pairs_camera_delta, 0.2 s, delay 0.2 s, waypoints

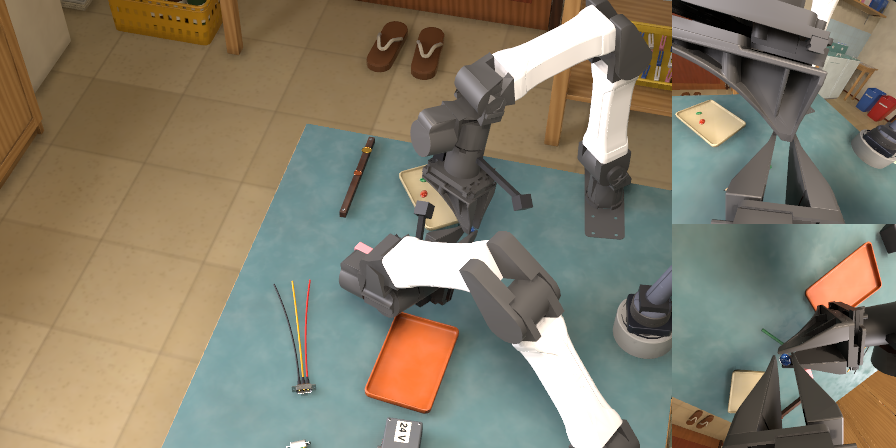R 220 1 1811, -11 75 65, -70 41 -59, 19. L 213 13 1818, 68 -36 64, 72 49 -49, 19. Camera 1530, -4 -65 -76

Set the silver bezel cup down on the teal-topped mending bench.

R: rotation rx=-0.3 ry=-0.1 rz=+0.4 grip=-7 | L: rotation rx=-0.2 ry=-0.1 rz=+0.1 grip=-2
